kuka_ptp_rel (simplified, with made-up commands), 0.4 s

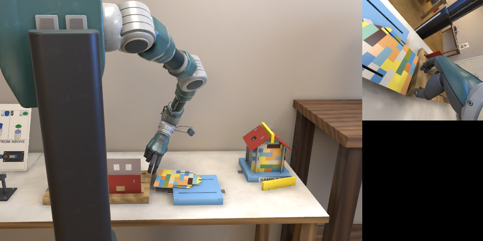R joints 51 48 -97 48 -51 77 9, 407 -326 65, 13 29 -95, -85 53 5, 56, tips 15 11 124, 23 82 126, 6 82 125, -10 40 66, -21 39 60. Torso joints 891. Base. Camera -742 30 673, 88 -36 -32, -38 -93 1

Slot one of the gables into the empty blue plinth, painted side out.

PTP_REL {A1 -1.62, A2 -1.74, A3 0.37, A4 -2.84, A5 0.46, A6 -1.05, A7 -0.74}
GRIP(55.4)
